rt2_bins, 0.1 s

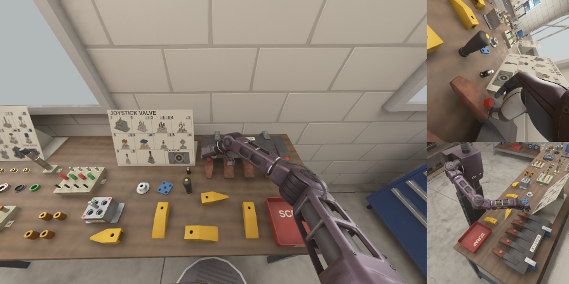R 541 146 98, 33 9 -94, -25 97 0, 12, tips 13 22 105, 13 57 105, 5 37 62, -8 34 55, -18 33 50. Base. Camera 130 19 651, 68 17 -71, 25 -97 0

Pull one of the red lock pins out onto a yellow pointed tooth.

0 128 128 124 128 128 128 242 128 128 128 128 127 128 128 128 128 128 128 128 128 128 128 128 128 128
